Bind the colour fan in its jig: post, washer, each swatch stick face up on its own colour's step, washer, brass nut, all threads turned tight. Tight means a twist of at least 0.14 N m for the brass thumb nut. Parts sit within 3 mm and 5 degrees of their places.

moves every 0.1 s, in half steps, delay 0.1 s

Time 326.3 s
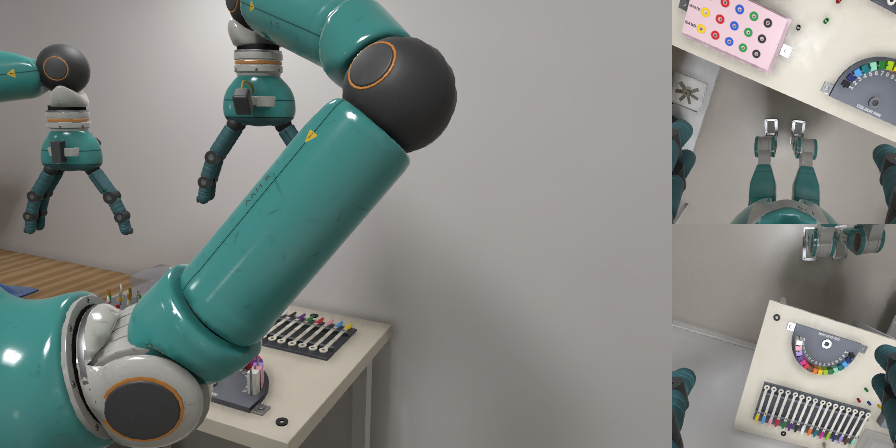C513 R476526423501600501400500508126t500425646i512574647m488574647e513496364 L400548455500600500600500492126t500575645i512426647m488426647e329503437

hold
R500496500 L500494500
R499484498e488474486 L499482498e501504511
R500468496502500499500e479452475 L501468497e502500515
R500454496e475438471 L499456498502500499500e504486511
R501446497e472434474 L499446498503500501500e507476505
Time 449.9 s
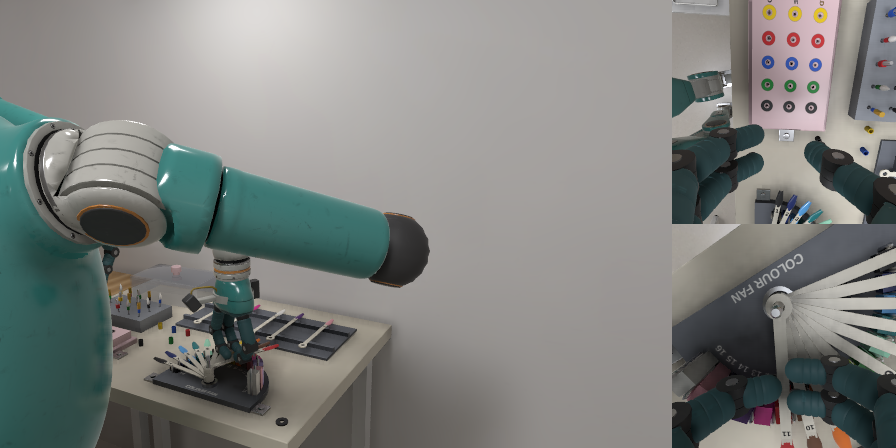C513 R459604459500600500440500580002t500490630i512509631m488509631e518544413 L391580479500600500543500590029t500524646i512478647m488478647e321501497

Rt500496500i500504500m500504500
Ri500504500m500504500
hold
Rm500501500
R500496500
R499480503500496500500
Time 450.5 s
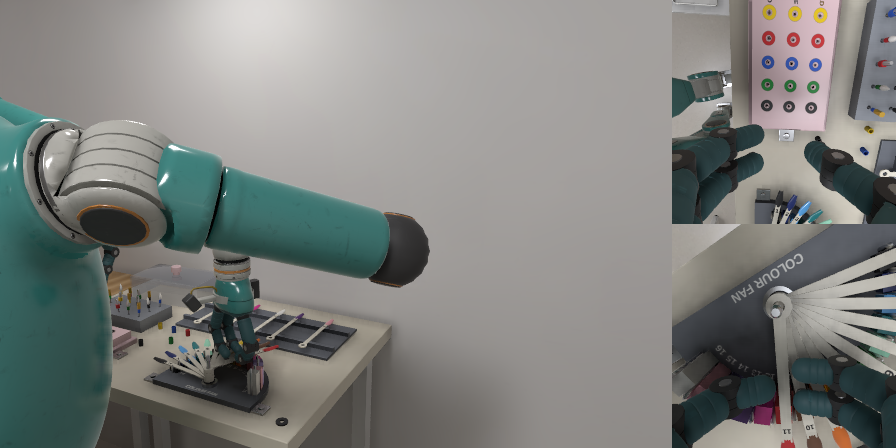C513 R459604459500600500440500580010t500486630i512513631m488513631e518544413 L391580479500600500543500590029t500524646i512478647m488478647e321501497

R499464513501490502500t500501499i500499499
R493468546501484502500t500503499i500497499m500498499
R486480582500478500500t500501500i500499500m500499500
R482492605499474498500t500502499i500499499m500498499
R480498613500474500500t500500501i500499500m500499500
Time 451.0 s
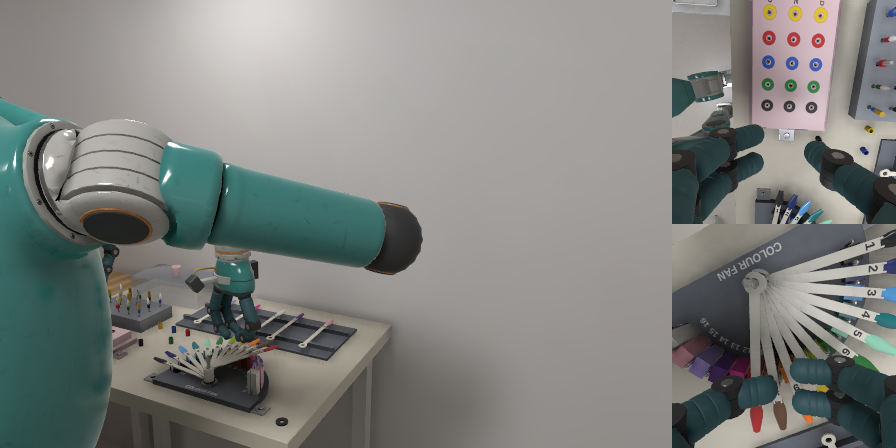C513 R457598468500600500431500572007t500487629i512512630m488512630e516541421 L391580479500600500543500590029t500524646i512478647m488478647e321501497

R480502616500474500500
R482502615500474500500
R482504615501474502500
R482506612501474502500
R486520590503478501500t500500499i500501500
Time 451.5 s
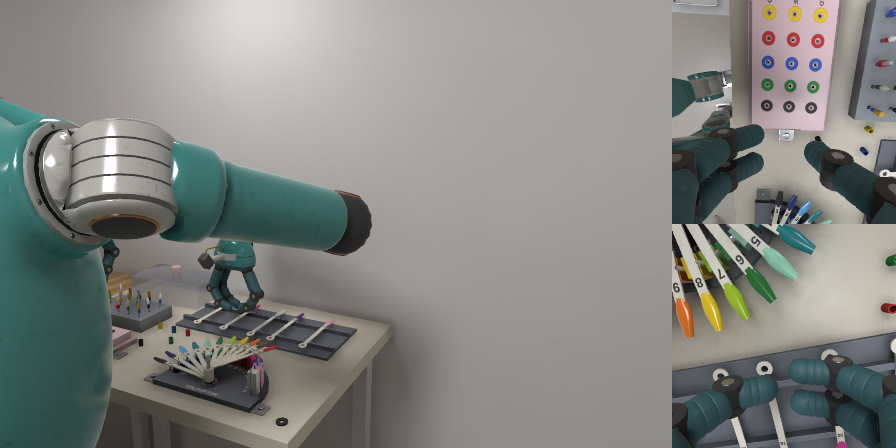C513 R453597496500600499417501555007t500487630i512511630m488511630e500541442 L391580479500600500543500590029t500524646i512478647m488478647e321501497

R491534564502484499500
R495542535502492499500
R499540516
R501526504
hold
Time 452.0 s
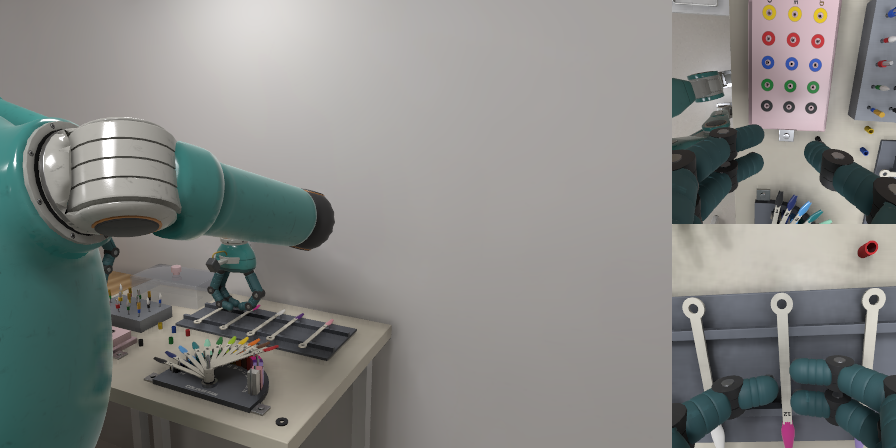C513 R450606514500600499410500543007t500487629i512512630m488511630e488543450 L391580479500600500543500590029t500524646i512478647m488478647e321501497

hold
R499506498
R498514497500502500500
R496516498
R500512500
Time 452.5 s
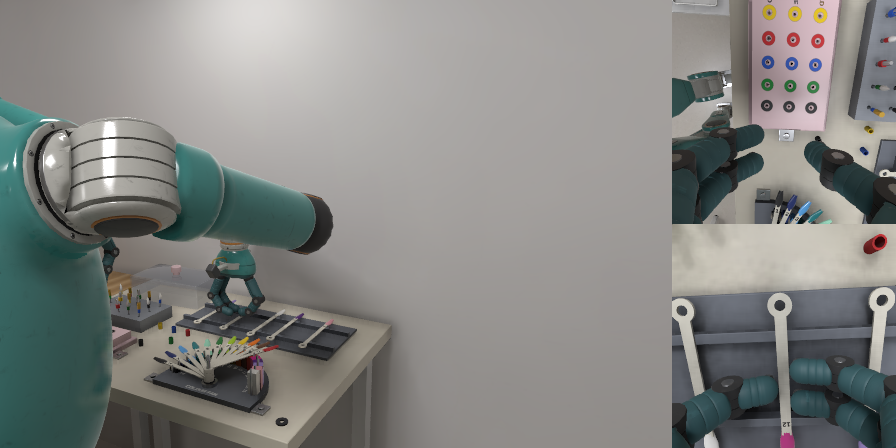C513 R449608514500600500410500543007t500487629i512512630m488511630e488544450 L391580479500600500543500590029t500524646i512478647m488478647e321501497

R500506500
Re503494501
hold
hold
R500500500t500504500i500496500m500496500
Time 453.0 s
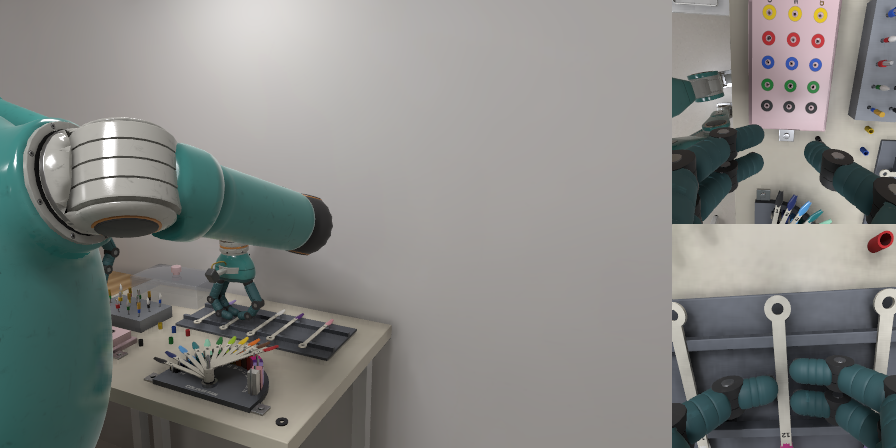C513 R449610514500600500410500543007t500487629i512512630m488511630e488544450 L391580479500600500543500590029t500524646i512478647m488478647e321501497

Rt500505500i500495500m500495500
Rm500495500
Rt500499500i500500499m500499500
Rt500502498i500499499m500498499
Rt500504497i500498498m500497498
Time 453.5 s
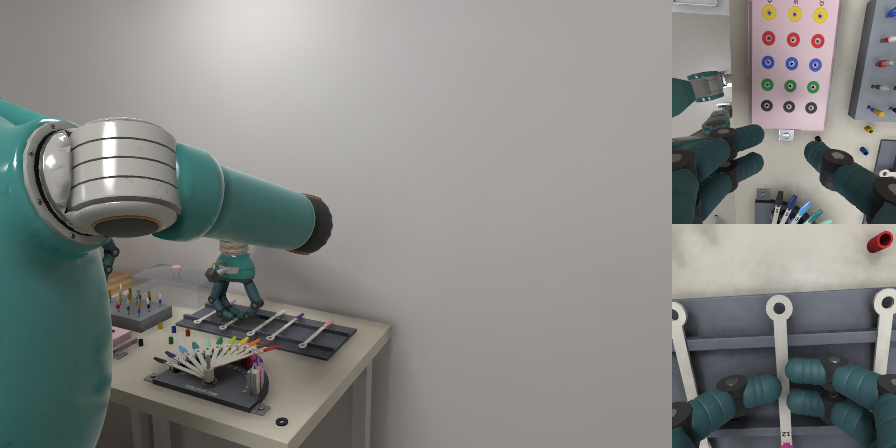C513 R449610514500600500410500543002t500490630i512509631m488509631e488544450 L391580479500600500543500590029t500524646i512478647m488478647e321501497

R500498500
R500484500500504500500i500497499
R500464500500508500500
R502442489500516500500
R507432471500524500500
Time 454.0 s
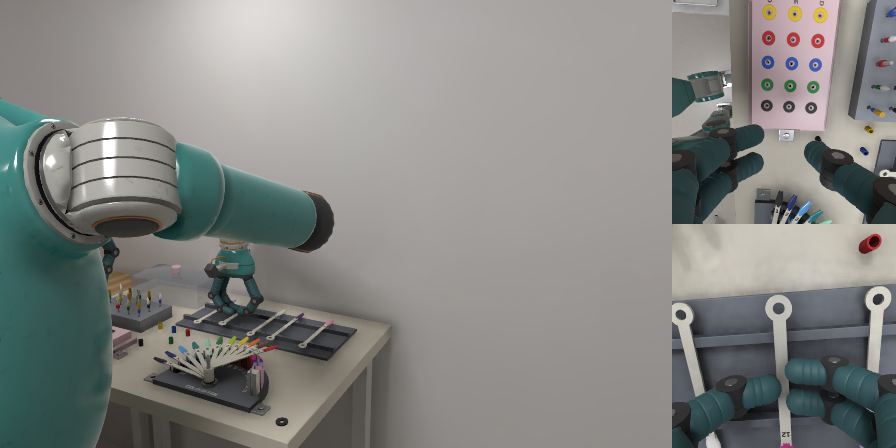C513 R449607514500600500411500545002t500489630i512509630m488509631e489543450 L391580479500600500543500590029t500524646i512478647m488478647e321501497

R514448435500532500500
R520476402500534500500
R523494382500534500500
R521498379500534500500
R521502379497534499500
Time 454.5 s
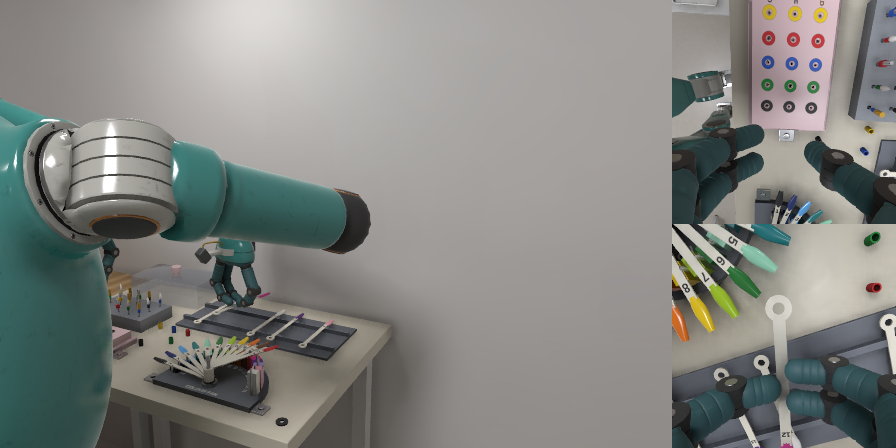C513 R452596497500600501425499566002t500489630i512509630m488509631e504541438 L391580479500600500543500590029t500524646i512478647m488478647e321501497

R522502380497534499500e557494420
R522502383497532499500
R520502392500530500500
R513506420500522500500
R509510453498512501500
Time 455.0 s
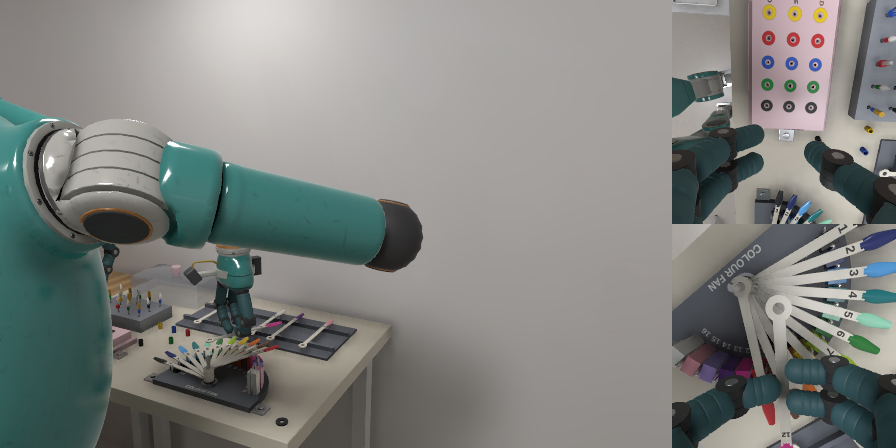C513 R459596463500600501451499587002t500489630i512509630m488509631e518540417 L391580479500600500543500590029t500524646i512478647m488478647e321501497

R504508481497506499500
hold
hold
hold
R500506500498498504500
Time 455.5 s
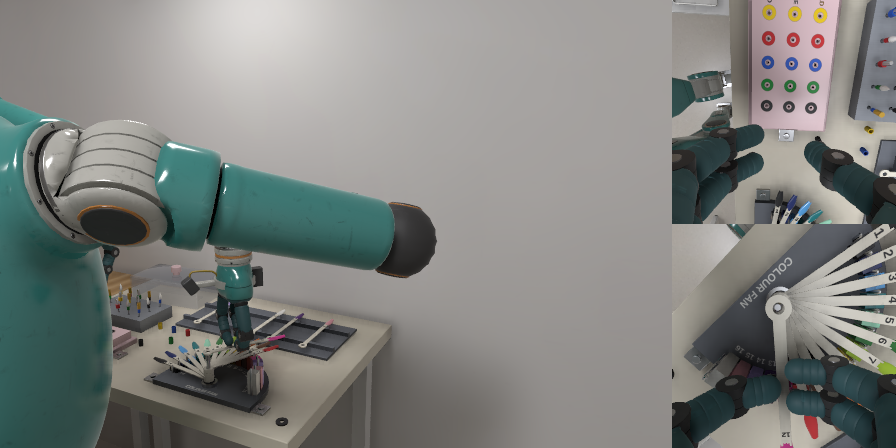C513 R460597456500600500457500590002t500489630i512509630m488509631e520540412 L391580479500600500543500590029t500524646i512478647m488478647e321501497

R501510502497498507500
R501516502498498504500
R500518500
R499522498
R499524498
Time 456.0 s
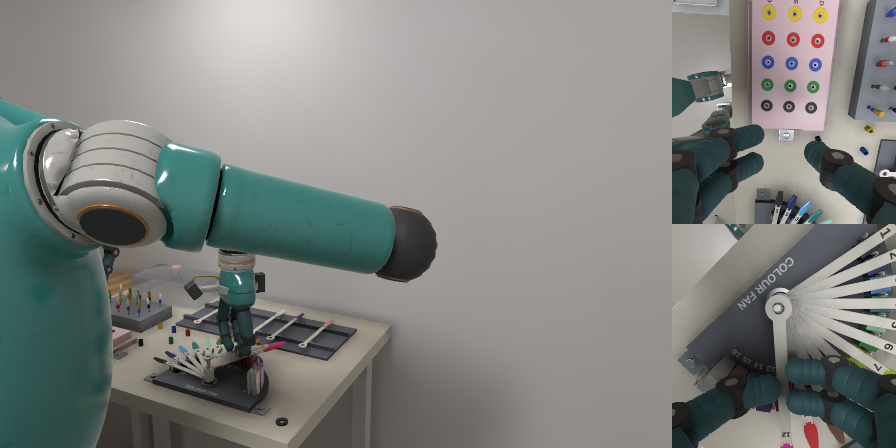C513 R460600457497600498455500589002t500489630i512509630m488509631e520541411 L391580479500600500543500590029t500524646i512478647m488478647e321501497

R500516500
R500506500
hold
hold
Ri500498499
Rt500501499i500499500m500499500
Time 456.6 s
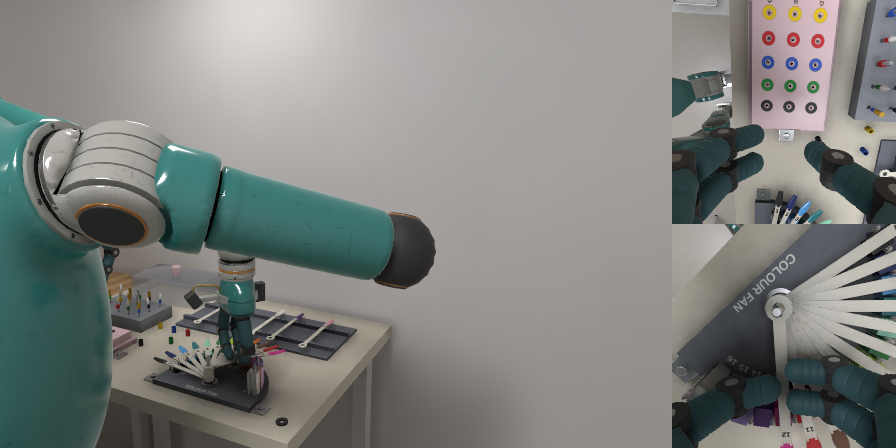C513 R460604456498600498455500589002t500489630i512509630m488509631e520543410 L391580479500600500543500590029t500524646i512478647m488478647e321501497

Rt500499500i500501500m500501500
Rt500498500i500502500m500502500
Rt500496500i500504500m500504500
Ri500504500m500504500
hold
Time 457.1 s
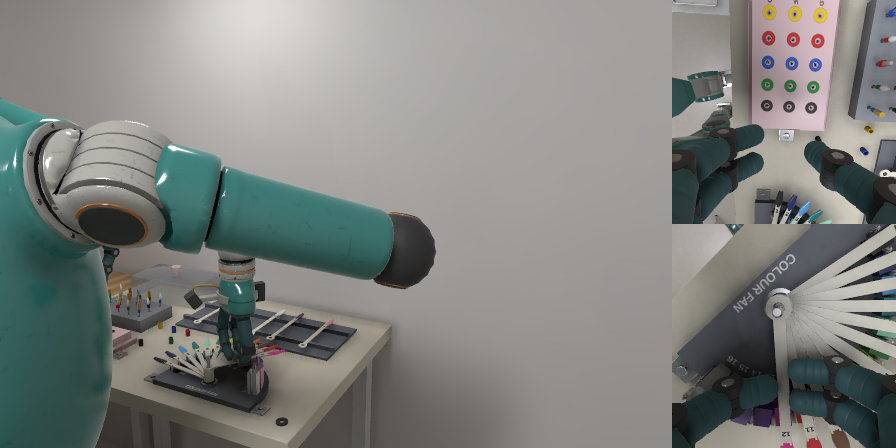C513 R460604456498600498455500589007t500487630i512511631m488511631e520543410 L391580479500600500543500590029t500524646i512478647m488478647e321501497

hold
R501496502
R502478506500494500500
R506462515500484500500t500502500m500499500
R515468550502472499500t500504499i500498499m500498499
R528484587502462499500t500501500i500499500m500499500
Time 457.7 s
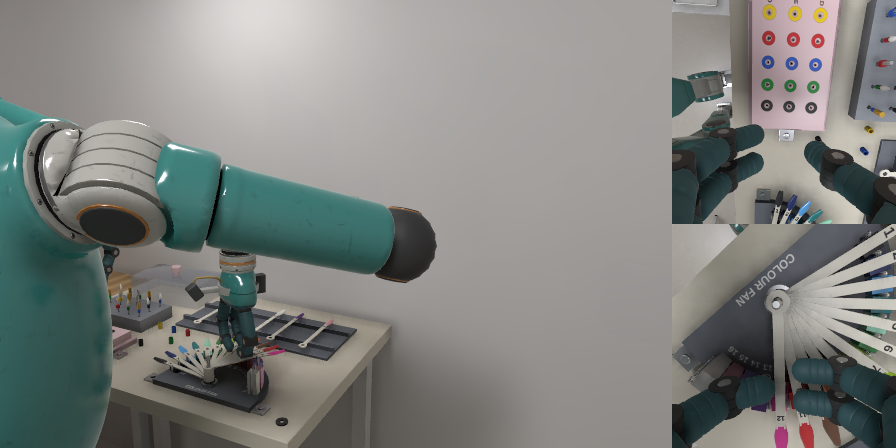C513 R460601457498600499452500588011t500485630i512513631m488513631e520540412 L391580479500600500543500590029t500524646i512478647m488478647e321501497

R534496610500456500500i500498500m500499500
R537502618500454500500t500499500
R538504619502454499500
R538506615503456501500
R531518595503462501500
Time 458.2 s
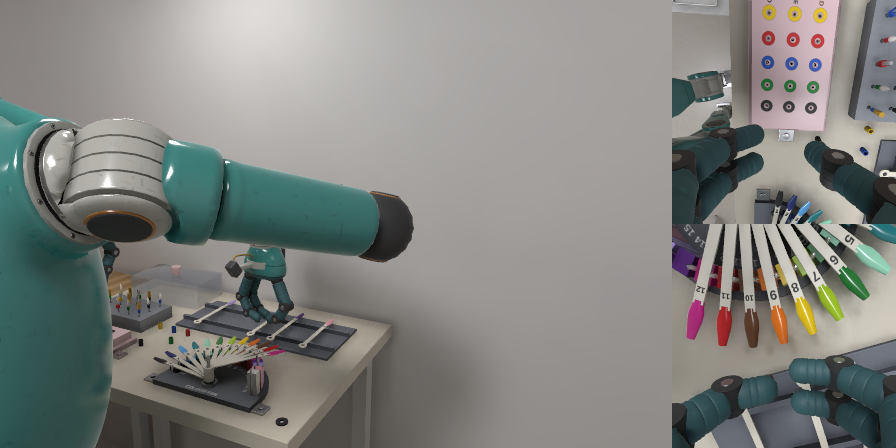C513 R469598486499600499421500561007t500487629i512511630m488512631e514539426 L391580479500600500543500590029t500524646i512478647m488478647e321501497

R523532572502470499500
R513542544502484499500
R505542518
R502528503
R500510500502500499500
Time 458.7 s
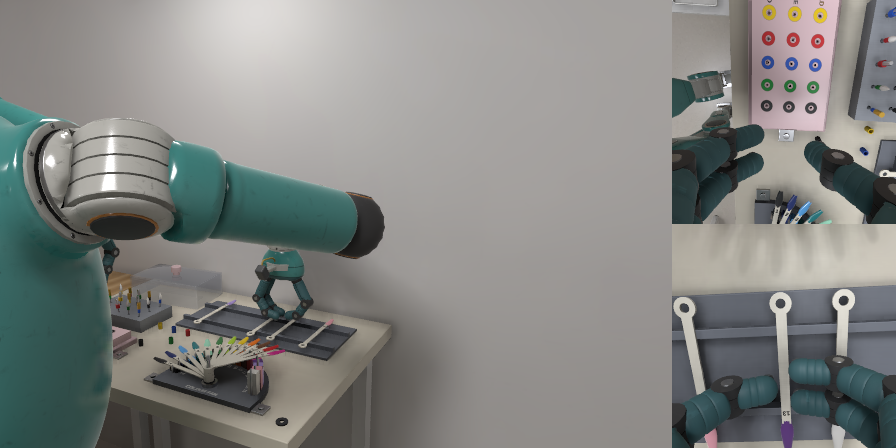C513 R475606503499600499410500543007t500487629i512511630m488512631e506542435 L391580479500600500543500590029t500524646i512478647m488478647e321501497

hold
hold
R499506498
R499512498500502500500
R499516498
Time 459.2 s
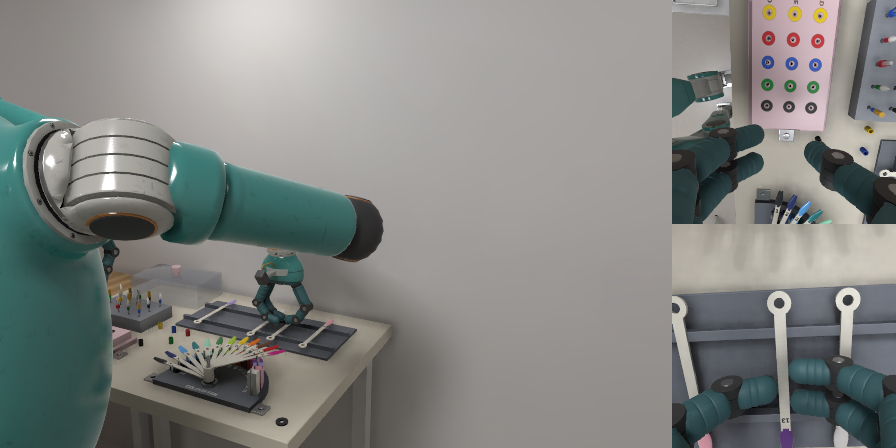C513 R475607503500600500410500543007t500487629i512511630m488512631e506542435 L391580479500600500543500590029t500524646i512478647m488478647e321501497

R499514498
hold
R500502500
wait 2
Rt500505500i500495500m500495500
hold
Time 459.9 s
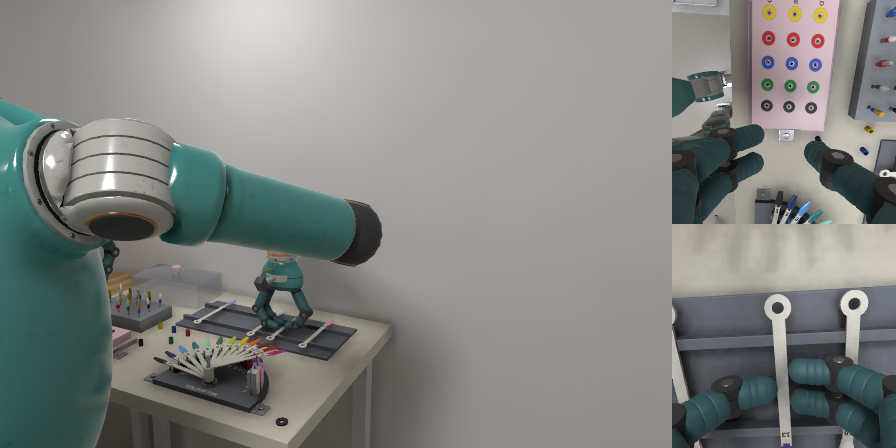C513 R475610503500600500410500543007t500487629i512511630m488512631e506544435 L391580479500600500543500590029t500524646i512478647m488478647e321501497

Ri500495500m500495500
Rt500500499i500499499m500499499
Rt500502497i500498498m500498498
Rt500504497i500497498m500497498
R500490500500504500500
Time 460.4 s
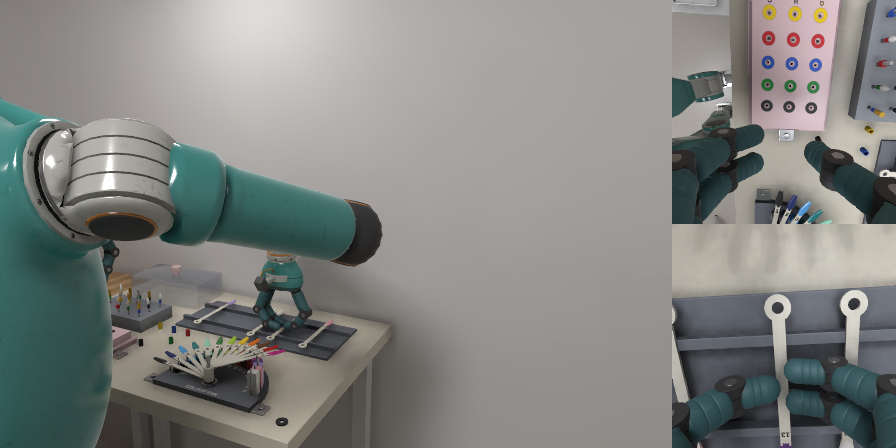C513 R475610503500600500410500543002t500489630i512508631m488508631e506544435 L391580479500600500543500590029t500524646i512478647m488478647e321501497

R500472500500508500500
R497448492502518499500i500497498
R493430476502534499500
R486438444500546500500e533472470
R475466408500552500500
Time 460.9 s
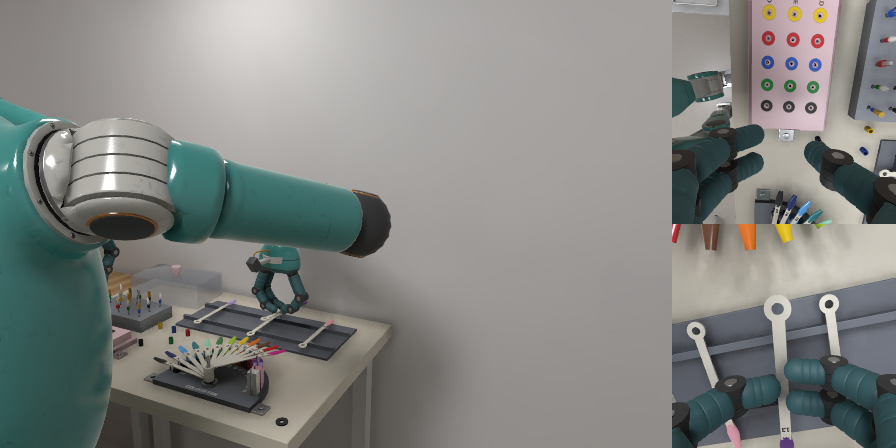C513 R473598499500600501420500560002t500489630i512508631m488508631e508540433 L391580479500600500543500590029t500524646i512478647m488478647e321501497

R467490382499554498500
R464498374499552498500
R466500376500552500500
R466502380498550501500
R470504399498542501500
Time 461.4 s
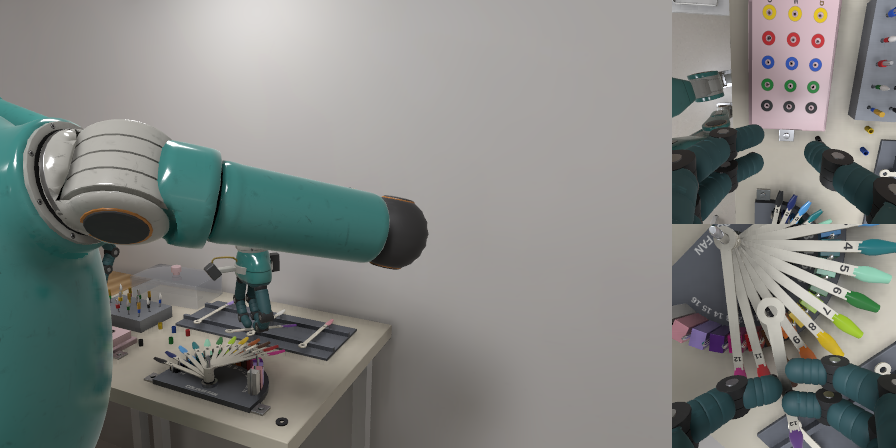C513 R465596467500600501457499590000t500490629i512509631m488506630e518539417 L391580479500600500543500590029t500524646i512478647m488478647e321501497

R480510431498528501500
R490510464498516501500
hold
R499502498
hold
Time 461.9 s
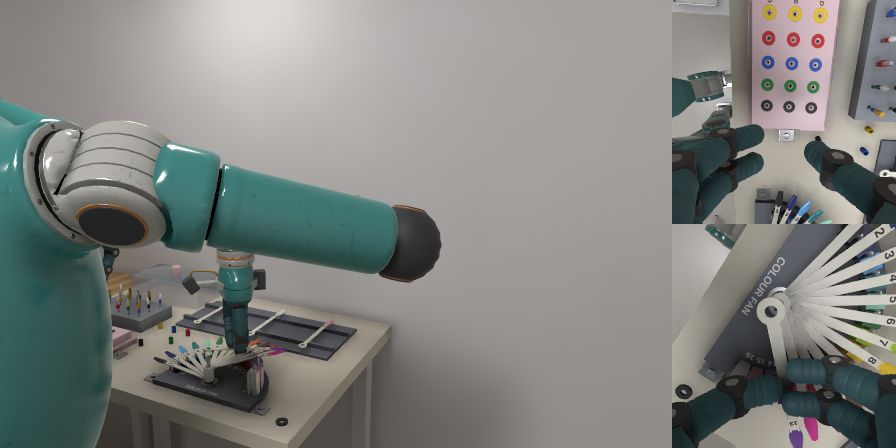C513 R461597454499600500474500597000t500490629i512509631m488506630e521540409 L391580479500600500543500590029t500524646i512478647m488478647e321501497

R500500500t500504498i500495498m500499500
R500500500501504494500
R500498500504510485500
R498498501507512478500
R499500498507512478500i500493496m500499499
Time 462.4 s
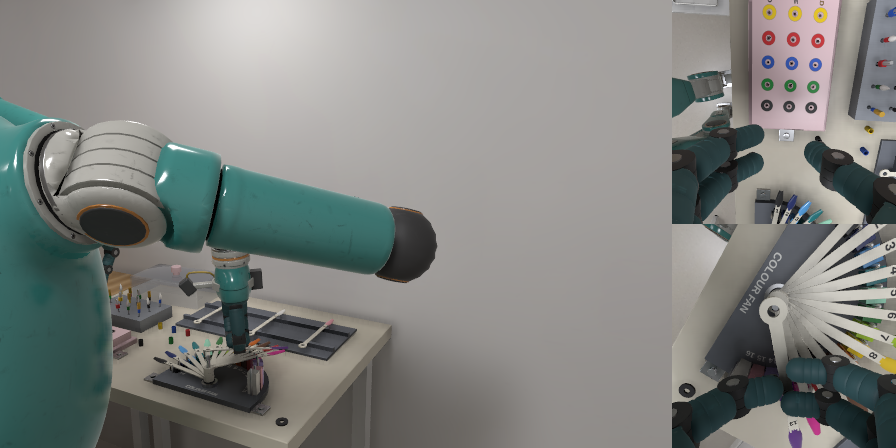C513 R461597454506600502479500598000t500491629i512510632m488505630e520541411 L391580479500600500543500590029t500524646i512478647m488478647e321501497

R499500498506510484500
hold
hold
hold
R500500500503498501500
R499500498504496502500
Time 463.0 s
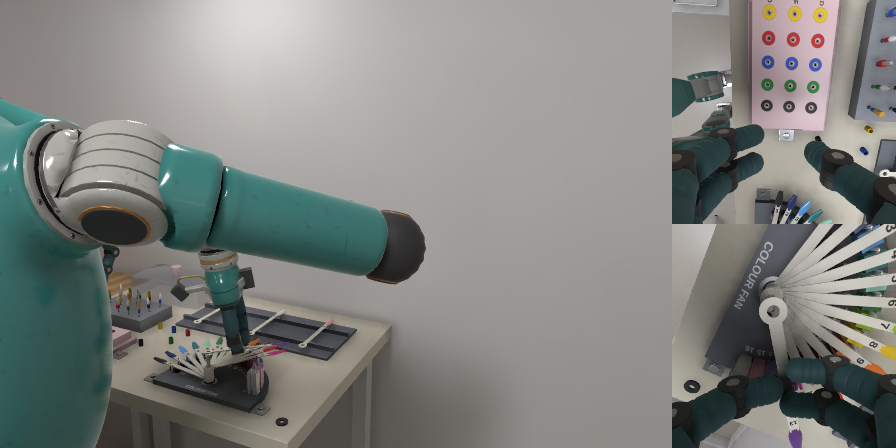C513 R461597454516599504484498599000t500491629i512510632m488504629e518543416 L391580479500600500543500590029t500524646i512478647m488478647e321501497

R501500497504496502500
hold
hold
hold
hold
R500504500
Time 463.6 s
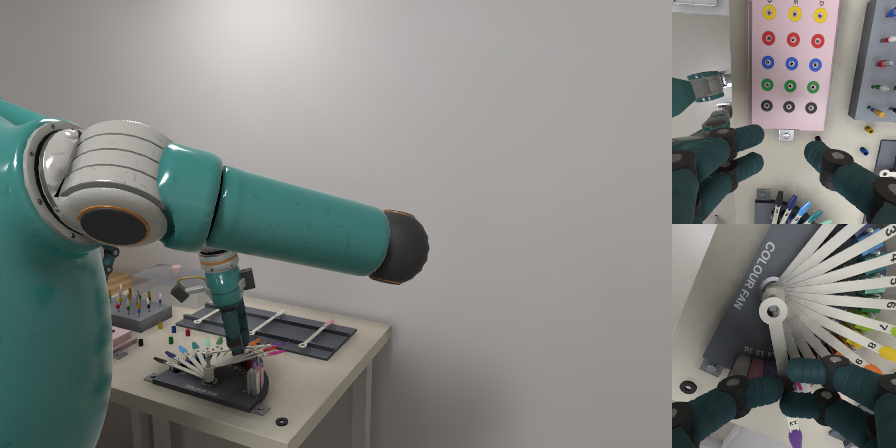C513 R461597454515599507482496598000t500491629i512510632m488504629e518543414 L391580479500600500543500590029t500524646i512478647m488478647e321501497

R500508500
R500508500
R500506500
R500506500
hold
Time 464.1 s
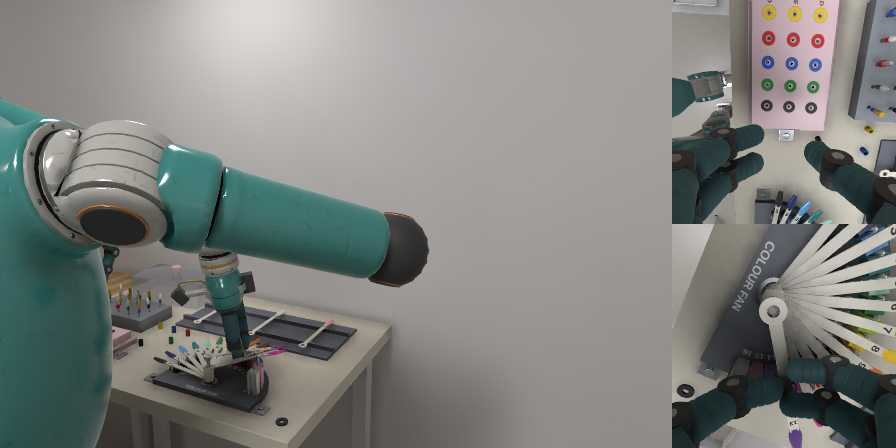C513 R461599454515599507482496598000t500491629i512510632m488504629e518544414 L391580479500600500543500590029t500524646i512478647m488478647e321501497

R500502500
hold
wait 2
R500508500
R500516500500502500500
R500516500
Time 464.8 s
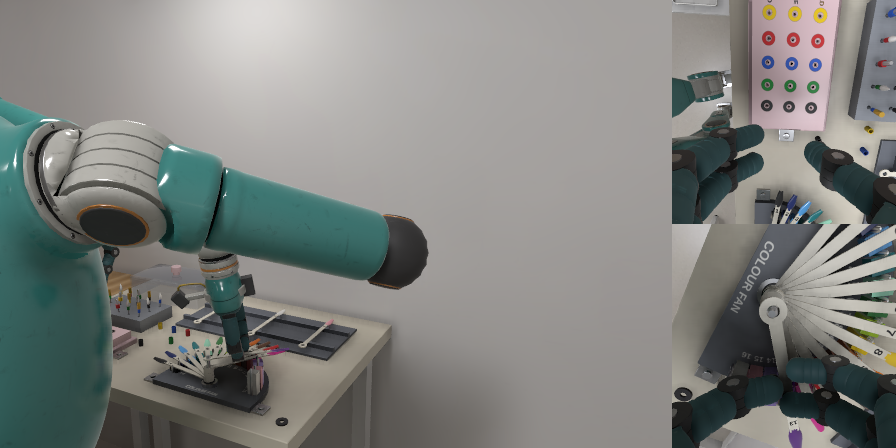C513 R461600454515599507482495598000t500491629i512510632m488504629e518544413 L391580479500600500543500590029t500524646i512478647m488478647e321501497

R500514500
Rt500503499i500492495
hold
hold
hold
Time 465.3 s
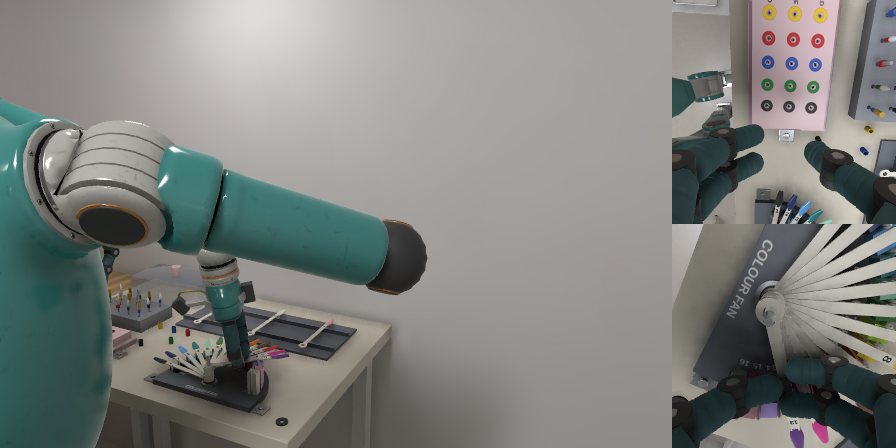C513 R461603454515599507483496598000t500490630i512509631m488504629e518546413 L391580479500600500543500590029t500524646i512478647m488478647e321501497

hold
Rt500503498i500495497
Rt500501499i500498499
Rt500499500i500501500m500501500
Rt500498500i500503500m500502500
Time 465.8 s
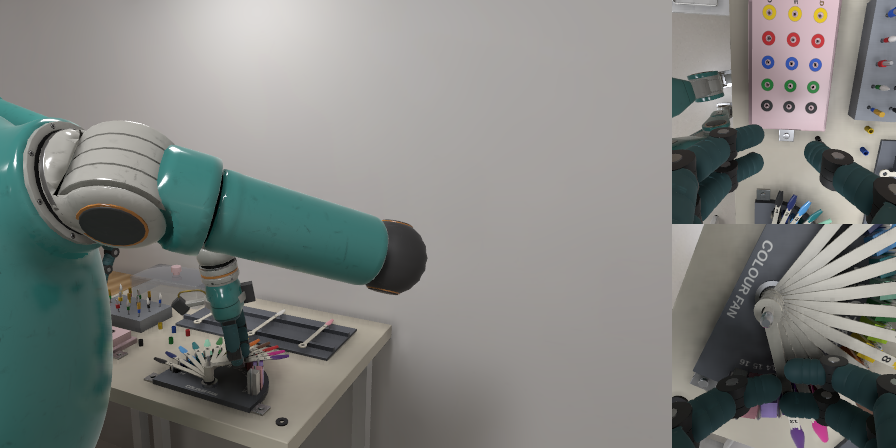C513 R461603454515599507483496598000t500490631i512509631m488504629e518546413 L391580479500600500543500590029t500524646i512478647m488478647e321501497

Rt500496500i500504500m500504500
Rt500496499i500504500m500507501
Rm500507501
Rt500499499m500505501
R500498500t500502500i500499500m500501501
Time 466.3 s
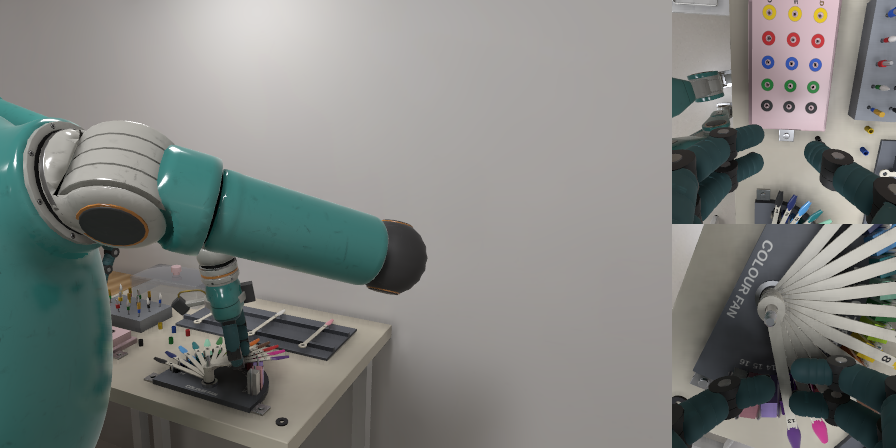C513 R461603454515599507483496598010t500485630i512513631m488511630e518546413 L391580479500600500543500590029t500524646i512478647m488478647e321501497

R498482504501494502500t500502500
R496466515499486503500
R482472549495474503500
R468486585493464505500
R459498603493458505500
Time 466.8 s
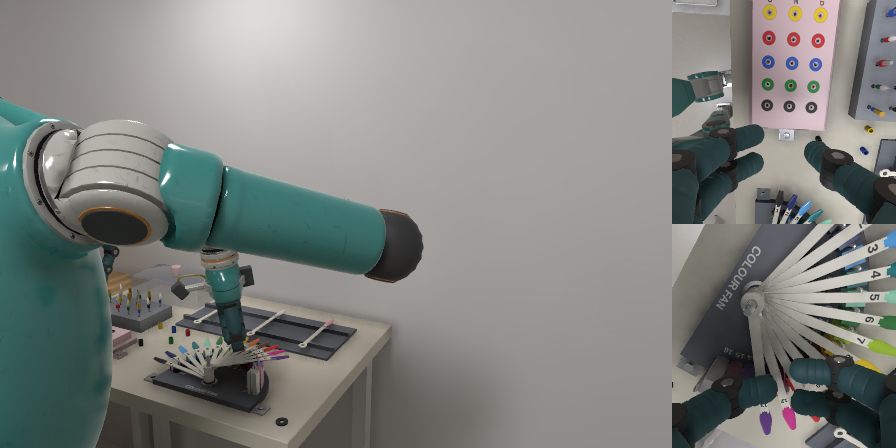C513 R459598458512599507473496596007t500487630i512512631m488512630e517543417 L391580479500600500543500590029t500524646i512478647m488478647e321501497

R457500610493458505500
R457502610493458505500
R458502612495458506500
R458504612495458506500
R457504610496458505500
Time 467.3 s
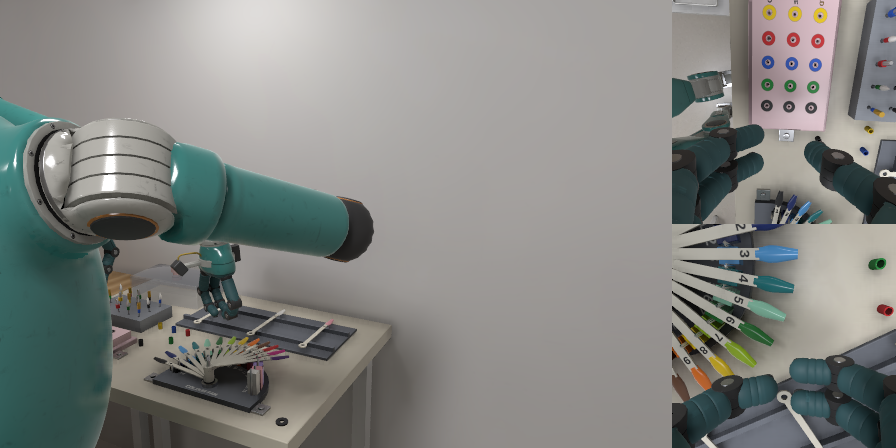C513 R448597488506600504438500579007t500487630i512512631m488512630e503543438 L391580479500600500543500590029t500524646i512478647m488478647e321501497

R457502610496458505500
R459504606495458506500
R466518589496466505500
R476532565498474504500
R488542535501486502500
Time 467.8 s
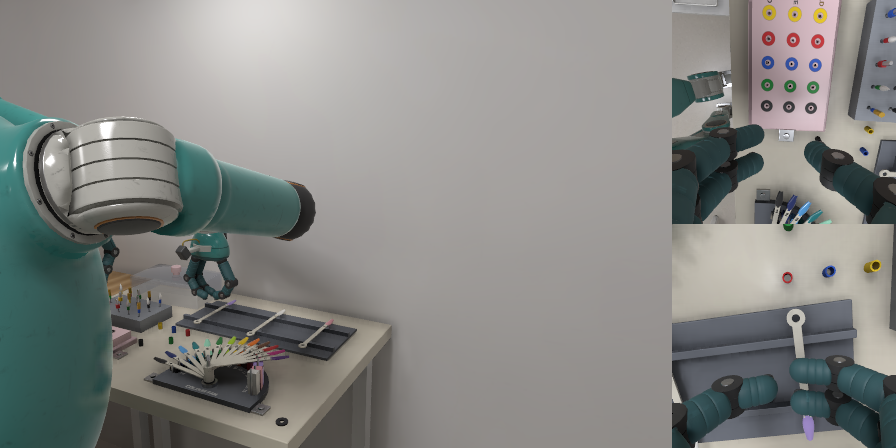C513 R436600517500600500413500549007t500487630i512512631m488512630e481540455 L391580479500600500543500590029t500524646i512478647m488478647e321501497

R496540515
R501526504
R501510502
R502502499500500500500
hold
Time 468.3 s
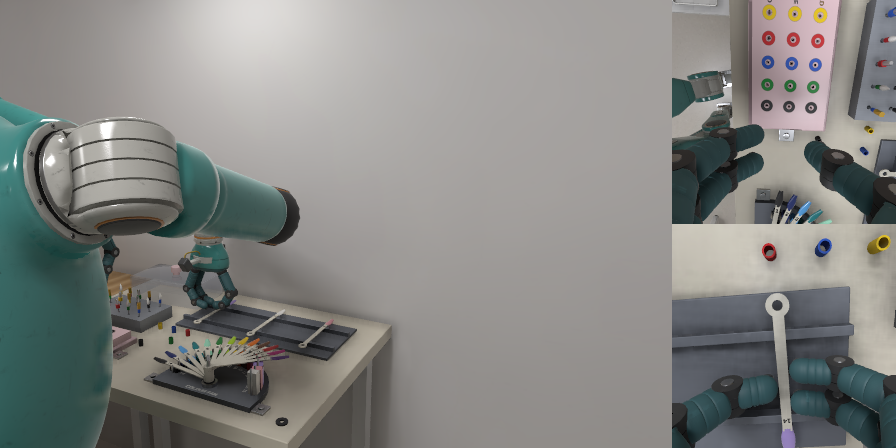C513 R434607521500600500411500545007t500487630i512512631m488512630e475543457 L391580479500600500543500590029t500524646i512478647m488478647e321501497

hold
R500506500500498500500
R500512500
R500516500
R500514500
hold
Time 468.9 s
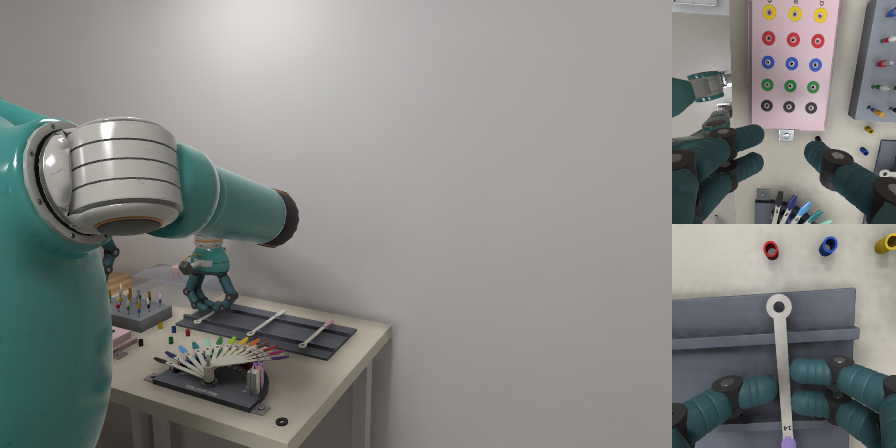C513 R435609520500600500410500544007t500487630i512512631m488512630e474544457 L391580479500600500543500590029t500524646i512478647m488478647e321501497

hold
hold
Rt500505500i500495500m500495500
hold
Rt500505500i500495500m500495500
Rt500500499i500499499m500499499
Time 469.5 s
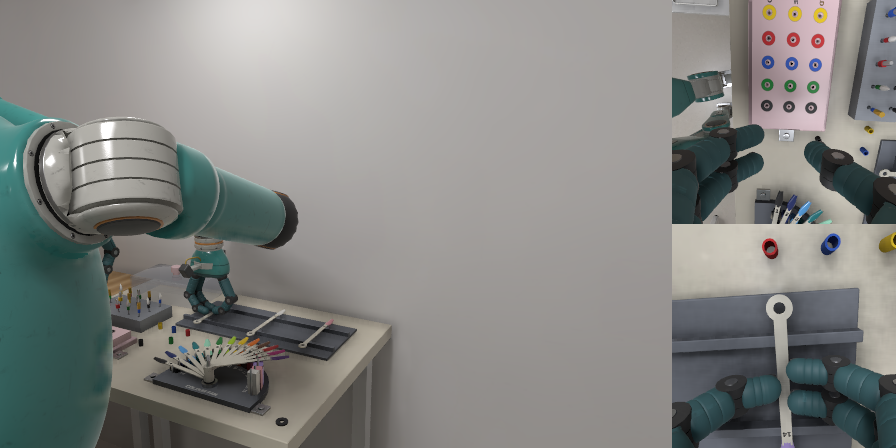C513 R435610520500600500410500544002t500490630i512509631m488509631e474544457 L391580479500600500543500590029t500524646i512478647m488478647e321501497

R500502500t500502497i500498498m500498498
Rt500504496i500497497m500497497
R500492500m500497498
R500474500500504500500
R504450495500516500500e518472502
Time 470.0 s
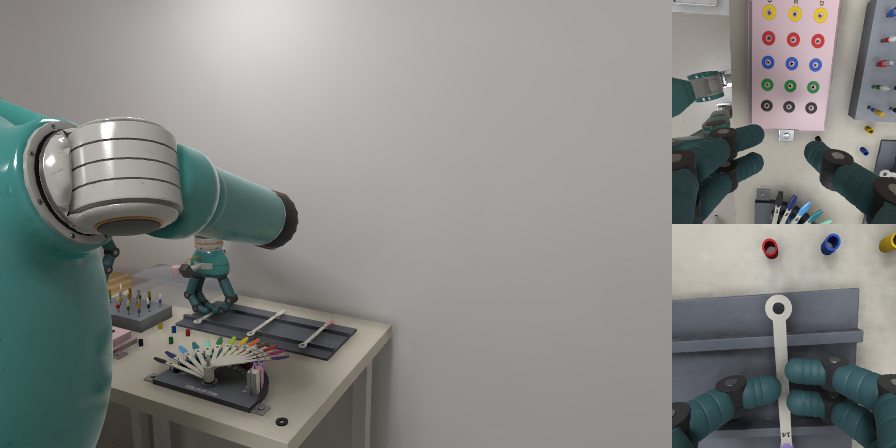C513 R435609520500600500410500544002t500489630i512509631m488509630e474544457 L391580479500600500543500590029t500524646i512478647m488478647e321501497

R508432483500528500500
R519438453501538497500
R533464417499544498500
R543488393500546500500
R546498383500544500500
